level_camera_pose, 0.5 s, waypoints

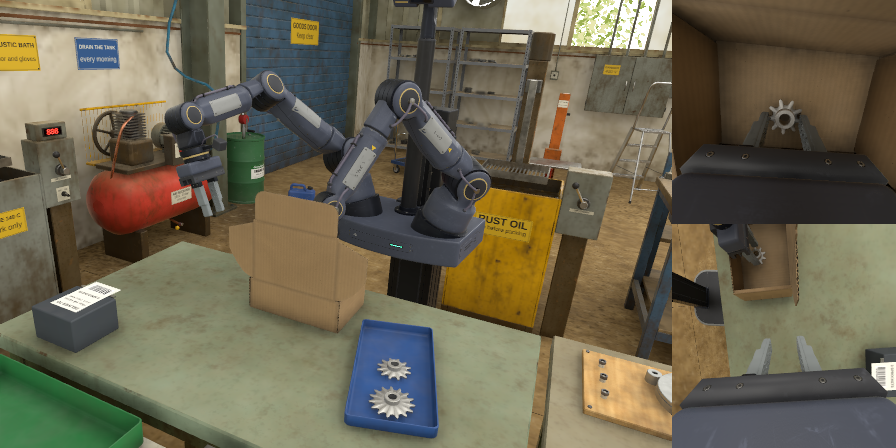R -278 390 1134, 31 94 -14, -42 1 -91, 36. L -14 586 1092, -8 98 -17, -90 0 43, 43. Base. Camera 612, 2 34 94, 100 -6 0
R431597533531594486458501409036 L496647523492598483410500543043 B500500500

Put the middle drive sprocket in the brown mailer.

L498627522
